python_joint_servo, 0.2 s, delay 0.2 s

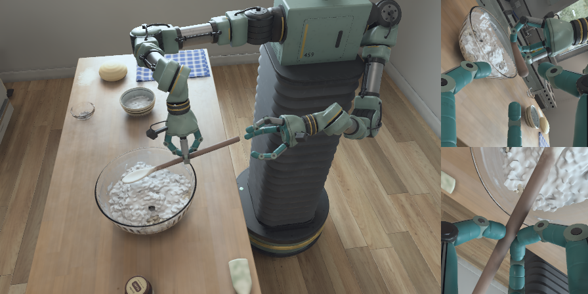R joints 93 83 -83 104 -122 103 -12, 441 -496 1133, 25 5 -97, -97 -1 -25, 10, tips 0 -20 132, 9 7 130, -4 7 132. L joints 41 -11 -46 95 -137 62 -41, 433 -308 1169, 6 -99 -15, 1 -15 99, 64, tips 0 40 147, 35 -20 147, -35 -20 147. Torso joints 480. Camera 1132 -502 1891, -68 10 -72, 14 99 0
right.servo_j([1.631, 1.454, -1.444, 1.823, -2.132, 1.802, -0.205])
right.gripper.move(0.010)
right.move_thumb(0.000, -0.020, 0.132)
right.move_index(0.009, 0.007, 0.130)
right.move_middle(-0.004, 0.007, 0.132)
left.servo_j([0.720, -0.195, -0.797, 1.663, -2.385, 1.081, -0.716])
left.gripper.move(0.064)
left.move_thumb(0.000, 0.040, 0.147)
left.move_index(0.035, -0.020, 0.147)
left.move_middle(-0.035, -0.020, 0.147)
torso.move(0.480)

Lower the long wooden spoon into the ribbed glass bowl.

right.servo_j([1.632, 1.453, -1.444, 1.825, -2.134, 1.804, -0.203])
right.gripper.move(0.000)
right.move_thumb(0.000, -0.012, 0.128)
right.move_index(0.009, 0.003, 0.129)
right.move_middle(0.000, -0.003, 0.126)
left.servo_j([0.836, -0.264, -0.938, 1.575, -2.537, 1.007, -0.456])
left.gripper.move(0.048)
left.move_thumb(0.000, 0.032, 0.147)
left.move_index(0.027, -0.015, 0.147)
left.move_middle(-0.027, -0.015, 0.147)
